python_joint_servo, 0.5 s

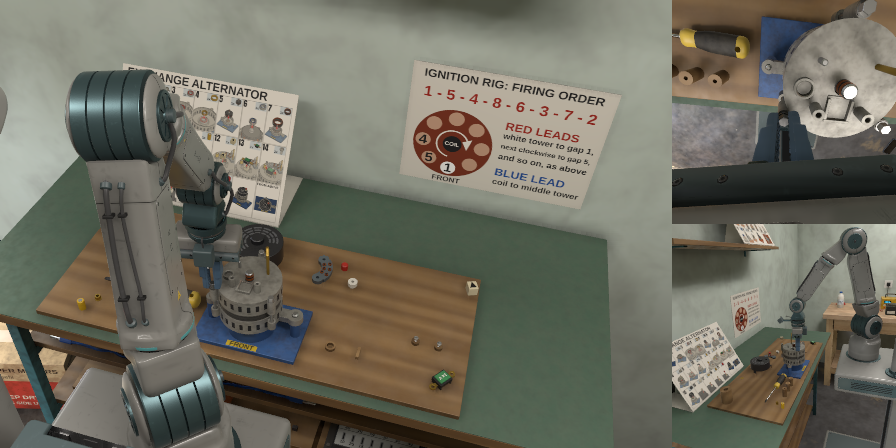R joints -44 11 -30 137 9 34 -5, 374 85 165, 0 -1 -100, 20 -98 1, 9. Torso joints 589. Base. Camera -416 -314 1087, 73 17 -67, 26 -96 4
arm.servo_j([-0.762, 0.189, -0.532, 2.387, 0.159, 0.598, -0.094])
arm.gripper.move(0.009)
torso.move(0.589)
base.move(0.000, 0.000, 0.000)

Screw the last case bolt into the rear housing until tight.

arm.servo_j([-0.930, 0.213, -0.722, 2.386, 0.242, 0.610, 0.913])
arm.gripper.move(0.000)
